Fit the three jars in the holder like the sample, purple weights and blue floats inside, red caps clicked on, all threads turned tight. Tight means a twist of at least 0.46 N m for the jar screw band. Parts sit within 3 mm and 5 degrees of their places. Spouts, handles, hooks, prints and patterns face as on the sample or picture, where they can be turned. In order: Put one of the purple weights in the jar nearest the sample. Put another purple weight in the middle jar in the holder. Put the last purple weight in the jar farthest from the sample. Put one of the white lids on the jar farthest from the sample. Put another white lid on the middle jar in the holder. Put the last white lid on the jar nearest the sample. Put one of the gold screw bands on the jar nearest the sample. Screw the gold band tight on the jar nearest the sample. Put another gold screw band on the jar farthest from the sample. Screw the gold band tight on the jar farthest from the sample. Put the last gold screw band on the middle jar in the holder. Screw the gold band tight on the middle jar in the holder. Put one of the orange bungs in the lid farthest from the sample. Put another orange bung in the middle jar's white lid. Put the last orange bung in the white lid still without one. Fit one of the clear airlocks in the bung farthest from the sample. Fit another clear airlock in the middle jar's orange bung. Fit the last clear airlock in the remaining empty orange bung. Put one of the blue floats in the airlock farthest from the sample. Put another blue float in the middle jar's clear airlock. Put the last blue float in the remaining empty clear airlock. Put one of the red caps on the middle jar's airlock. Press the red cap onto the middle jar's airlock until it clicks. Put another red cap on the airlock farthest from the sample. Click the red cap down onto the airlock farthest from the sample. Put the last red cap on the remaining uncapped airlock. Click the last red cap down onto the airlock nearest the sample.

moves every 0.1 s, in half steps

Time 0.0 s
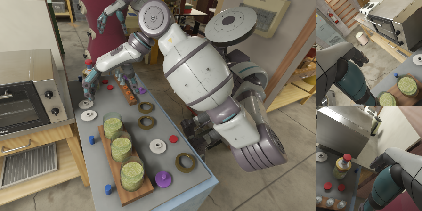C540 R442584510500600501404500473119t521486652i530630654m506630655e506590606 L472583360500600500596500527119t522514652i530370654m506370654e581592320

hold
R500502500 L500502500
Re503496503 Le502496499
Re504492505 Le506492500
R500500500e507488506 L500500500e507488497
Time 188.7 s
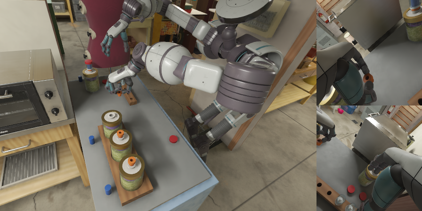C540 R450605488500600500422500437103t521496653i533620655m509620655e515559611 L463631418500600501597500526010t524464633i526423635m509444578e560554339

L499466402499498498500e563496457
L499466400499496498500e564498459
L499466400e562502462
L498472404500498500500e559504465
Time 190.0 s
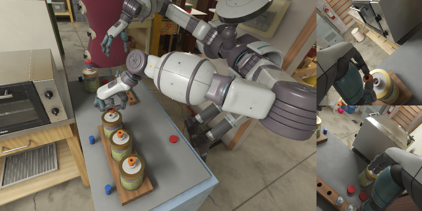C540 R450605488500600500422500437103t521496653i533620655m509620655e515559611 L463622378500600501596499529010t524464633i526423635m509444578e586557323

L495508504498500501500
L491516505
L493524505498500501500
L497526503
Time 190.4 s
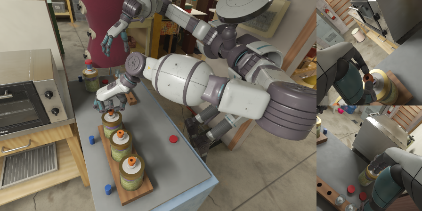C540 R450605488500600500422500437103t521496653i533620655m509620655e515559611 L462626379500600500596500529010t524464633i526423635m509444578e584558324

L499522503t501497499e494502502
L500516500
hold
hold
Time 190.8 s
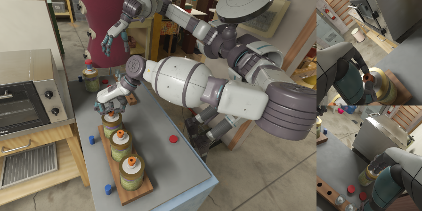C540 R450605488500600500422500437103t521496653i533620655m509620655e515559611 L462628379500600500596501529010t525464633i526423634m509444578e584558324

hold
R498508505500502500500t500502500i500498500m500499500 L499504498t500498500i500503499
R495516510t500506500i500494500m500495500 L500500500t500499500i500501500
R495524515500504500500t500509500i500491500m500492500 Lt500501500i500499500
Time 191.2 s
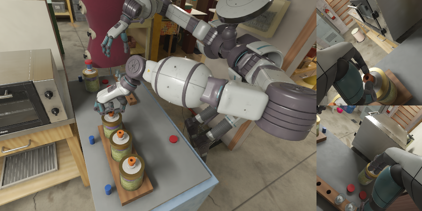C540 R450607490500600500421500438096t522500653i533615655m509617655e515560611 L462628379500600500596500529010t524464633i526423635m509444578e584558324

R494528519500504500500t500510500i500490500m500490500 L498500501
R495532521500504500500t500511500i500490500m500489500 Lt500501500i500499500
R494534524500506500500t500511500i500490500m500489500 Lt500501500i500499500
R495538526500506500500t500511500i500489500m500489500e512510515 Lt500504500i500497500
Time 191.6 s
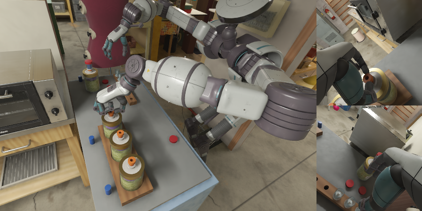C540 R449613494500600500419500441073t522512653i533604655m509605655e517563614 L462628379500600500596500529012t524466633i526421635m509444578e584558324

R492544529500506500500t500510500i500489500m500489500 L500496500t500508501i499492500m500501504
R492546531500508500500t500509500i500495500m500494500 L500490500t500508500i499491500m500500507
R491548533500508500500t500502500i500495500m500495500 L500482500t500503500m500500507
R491546533500508500500t500502500m500496500 L503470497m500500508
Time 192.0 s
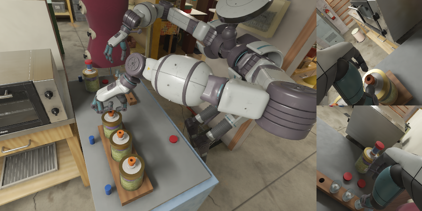C540 R447624501500600500416500446052t522522653i533594655m509595655e520567618 L462625379500600500596500529024t524473633i525412635m509445585e584557324

R492544531500508500500t500498500i501500500m500499500 L509462490m500500507
R495540526500506500500t500507499i500497500m500496499 L524464474m500501506
R496536523500504500500t500501500i500499500m501499500 L543470456e558498478
R496534518501504502500t500502500m500498500e508506510 L558476440e577502473
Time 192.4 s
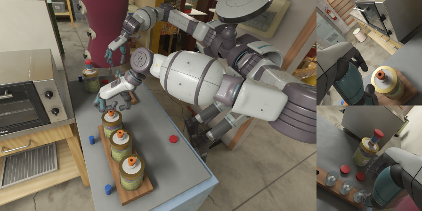C540 R445633507501600500413500450047t522524653i534592655m509592654e523571621 L469618372499600499596501529023t524472633i525412635m509446592e591556321

R497528516501504502500m501500500 L566480432
R496522512500504500500 L569480427
R497522510 L571482426
R498512505 L569484427e593524480
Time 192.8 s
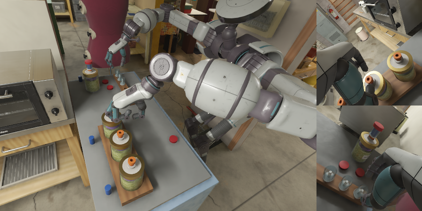C540 R445637509500600500412500452047t522524653i534592655m510591654e524572622 L482614358499600499596501529023t524472633i525412635m509446592e611561315

Rm499500500 L569482427
L569480427
R500498500 L571482428502500499500
L571484426
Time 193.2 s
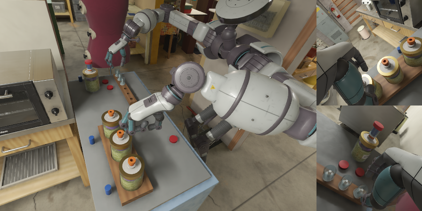C540 R445638510500600500412500452047t522524653i534592655m509592654e524573623 L499610341499600500596501529023t524472633i525412635m509446592e631569312

L569482427
L567480428
L566482430
L561484434
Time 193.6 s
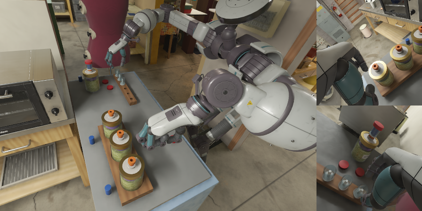C540 R445638510500600500412500452047t522524653i534592655m509592654e524573623 L514606325499600500596501530023t524472633i525412635m509446592e648578312

L555488443
L544494453
L532502465
L516504481
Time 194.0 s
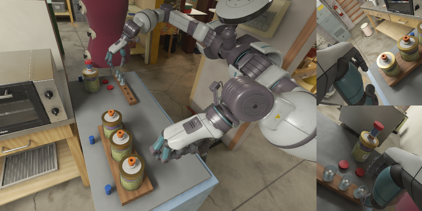C540 R445638510500600500412500452047t522524653i534592655m509592654e524573623 L523605316499600500596501530023t524472633i525412635m509446592e657583314

hold
hold
hold
hold
hold
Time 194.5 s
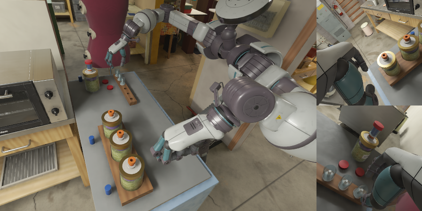C540 R445638510500600500412500452047t522524653i534592655m509592654e524573623 L523605316499600500595501530023t524472633i525412635m509446592e657584314

R500516500
R500534500
R500544500503500501500
R499544498t500502500i500498500m500499500e494504496
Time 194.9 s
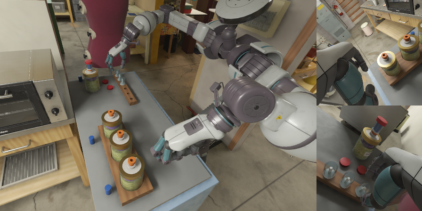C540 R445644510500600501412501452047t522524653i534592655m509592654e523575622 L523605316499600500595501530023t524472633i525412635m509446592e657584314

R499538498t500505500i500495500m500495500
R500528500
R501516502t500504500i500495500m500495500
Rt500504500i500495500m500495500
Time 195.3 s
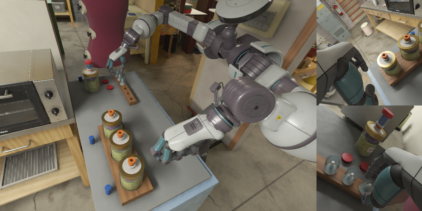C540 R445650510500600501412501452038t522528653i534587655m509587654e522576622 L523605316499600500595501530023t524472633i525412635m509446592e658583314

Ri500495500m500495500
Rt499504500i500495500m500495500
Rt499504500i500495500m500495500
Rt500504500i500495500m500495500
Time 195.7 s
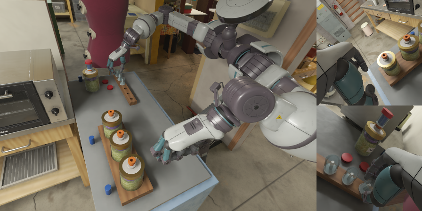C540 R445650510500600501412500452028t521532653i534581655m509581654e523576622 L523605316499600500595501530023t524472633i525412635m509446592e658583314

Rt500499500i500500499m500495500
Rt501511497i499495498m500496498
Rt502522494i499490497m500492496
Rt502527492i498488497m500491495
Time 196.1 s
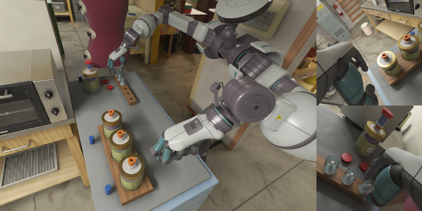C540 R445650510500600501412500452025t522534653i534580654m509578654e523576622 L523605316499600500595501530023t524472633i525412635m509446592e658583314

Rt502520495i499490498m500492497
Rt501520494i498489497m499491496
hold
Rt501521494
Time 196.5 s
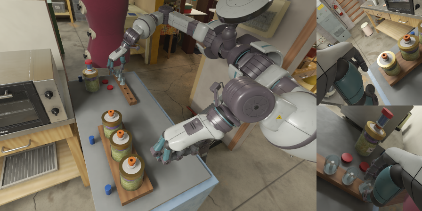C540 R445650510500600501412500452024t522535653i534580655m509579654e523576622 L523605316499600500595501530023t524472633i525412635m509446592e658583314

R500498500t502522494i498488496m500490496
R500486500
R500468500t502523493
R501448497t502524493i498488496
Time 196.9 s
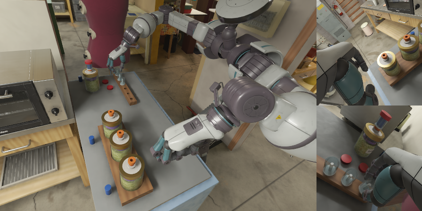C540 R444646510500600501412500452024t522535653i534579654m509578654e523575622 L523605316499600500595501530023t524472633i525412635m509446592e658583314

R502434495m500489496
R506420481t502525492i498487496
R509414462499498498500e484464480
R518432433499494498500e470460464
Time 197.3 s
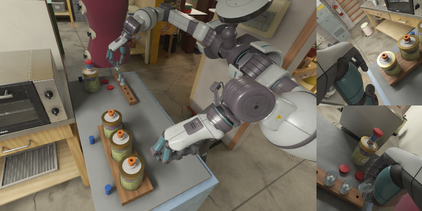C540 R445632507500600501412500452024t522535653i534579654m509578654e522570620 L523605316499600500595501530023t524472633i525412635m509446592e658583314

R523458408500490500500t502526492i498486496m499488495e456466450
R525480396502490499500t502528491m499487495e448472441
R526482392500490500500e443476429
R526484394500490500500i498485495e447476428
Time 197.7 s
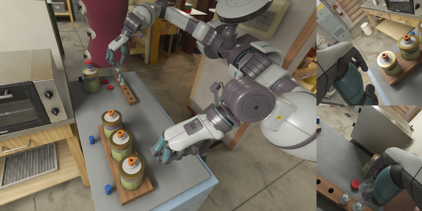C540 R450624487500600501416501446024t522535653i534579655m509578654e511563608 L523605316499600500595500530023t524472633i525412635m509446592e658583314

R527484396500492500500e450474423
R529484395500492500500e451480422
R527480391498490501500e455480421
R526486394498490501500e459476415
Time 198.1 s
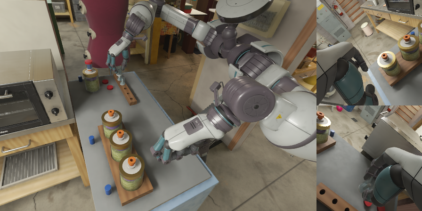C540 R456620464500600501420501440023t522535653i534579654m509578654e501558590 L523605316499600500595501530023t524472633i525412635m509446592e658583314

R527486396498490501500e463478413
R528482393498490501500e466482415
R526482394498490501500e469484411
R527486396499490498500e474482407
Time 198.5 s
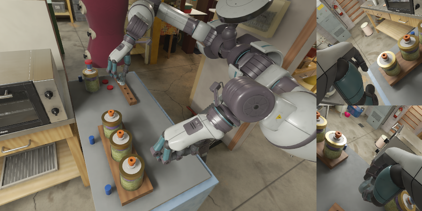C540 R463616439500600501425500434023t521535653i534579654m509578654e493554571 L523605316499600500595501530023t524472633i525412635m509446592e658583314

R527484396499490498500
R528484393498490501500
R528484393498492501500
R529484395498492501500e489488404
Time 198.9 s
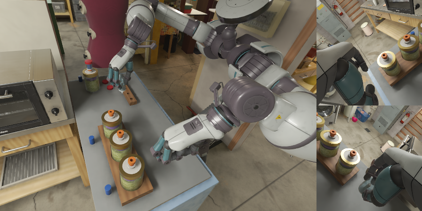C540 R469613416500600501430501429023t521535653i534579654m509578654e489551550 L523605316499600500595500530023t524472633i525412635m509446592e657583314

R527482396498490501500e496482403
R527484396498490501500e499488400
R527486396498490501500
R527486396500490500500
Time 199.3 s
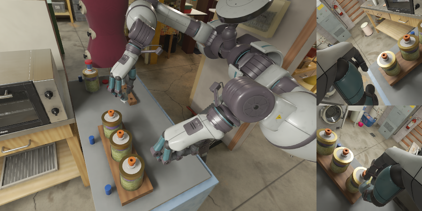C540 R475609393500600501435501424023t521535653i534579654m509578654e488548528 L523605316500600500595500530023t524472633i525412635m509446592e657583314

R526482394498490501500
R528484393498492501500
R527486396498492501500
R527486396499490503500
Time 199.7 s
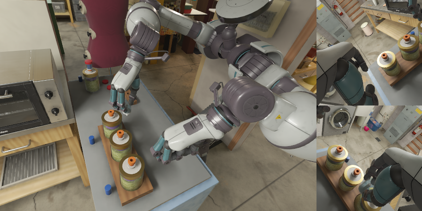C540 R480606370501600501440501420023t521535653i534579654m509578654e491549506 L523605316500600500595500530023t524472633i525412635m509446592e657583314

R527488396499490503500e529500401
R526494394498490501500e533506400
R526498394498492501500
R526500398498492501500
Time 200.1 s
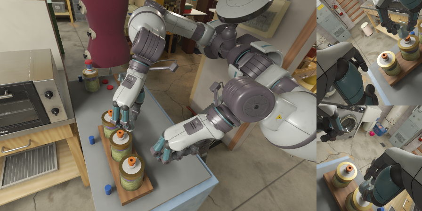C540 R486604347500600501446501416023t521535653i534579654m509578654e499551484 L523605316499600500595500530023t524472633i525412635m509446592e658583314

R523500404498492501500
R520502418498492501500
R518504433498494501500
R511508455497496503500
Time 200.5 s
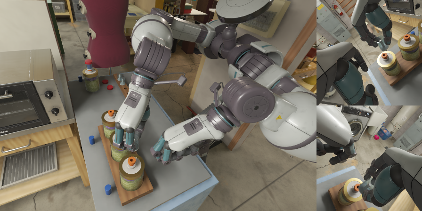C540 R491604328501600501451502413023t521535653i534579654m509578654e508555466 L523605316499600500595500530023t524472633i525412635m509446592e658583314

R505512473
R500508489498500501500
hold
R498500501
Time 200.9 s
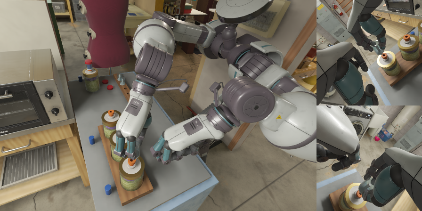C540 R492606324500600500452500412023t521535653i534579654m509578654e510557462 L523605316499600500595501530023t524472633i525412635m509446592e658583314

hold
hold
R496508501
R491516504499500503500
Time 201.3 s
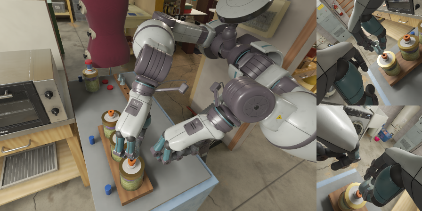C540 R491607325500600500452500412023t521535653i534579654m509578654e509557462 L523605316499600500595501530023t524472633i525412635m509446592e658583314

R491522504
R493524503
R496522501
R500518500
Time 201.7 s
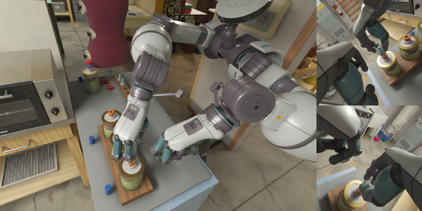C540 R490612325499600500452499412023t521535653i534579654m509578654e508559463 L523605316499600500595501530023t524472633i525412635m509446592e658583314

hold
R500506500
hold
hold
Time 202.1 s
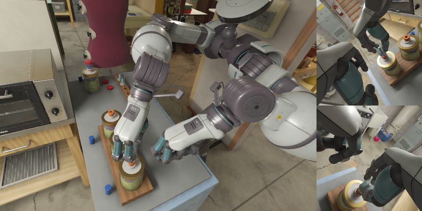C540 R490612325499600500452499412023t521535653i534579654m509578654e508560463 L523605316499600500595501530023t524472633i525412635m509446592e658583314

R501512497t504533488i497483494m499484493
R501520497t504535487i497482494
R502526499
R500530500m499484493
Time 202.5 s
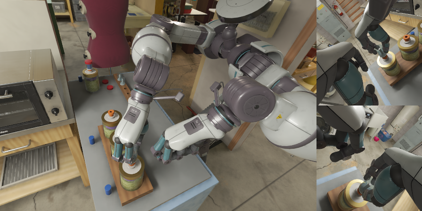C540 R490615325499600499452499412023t522535653i534579654m509578654e508561463 L523605316499600500595501530023t524472633i525412635m509446592e658583314

R499530498
R499530498e491524499
R500530500e492532501
R500532500e494534500
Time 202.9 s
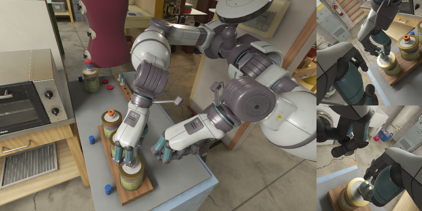C540 R490618325499600499452499412023t522535653i534579654m509578654e507565464 L523605316499600500595501530023t524472633i525412635m509446592e658583314

R499534498
R499536498
R499534498
hold
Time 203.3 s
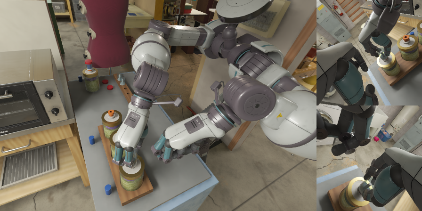C540 R490619325499600499452498412022t522536652i534579654m509578654e506567464 L523604316499600500595501530023t524472633i525412635m509446592e658583314

hold
R499518498t503526491i497486496m500488495
R499504498t501509498i499495499m500496499
R499504498t500499500i500500499m500499500
Ri500501500m500501500
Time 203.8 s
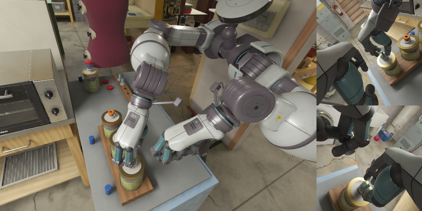C540 R490619325499600499452499412024t522534653i534579655m509579654e506566463 L523605316499600500595501530023t524472633i525412635m509446592e658583314

R500504500t500501500i500501500
Rt500501500i500501501m500501500
Rt500498500i500503500m500503500
Rt500494500i500507500m500508500
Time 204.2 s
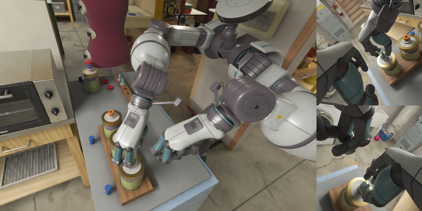C540 R490619325499600500452499412028t521532653i535582655m509581654e507566463 L523605316499600500595501530023t524472633i525412635m509446592e658583314

R500502500t500490500i499511500m500513500
R500494500t500492500i499508500m500509500
R500476500t500496500
R499458503
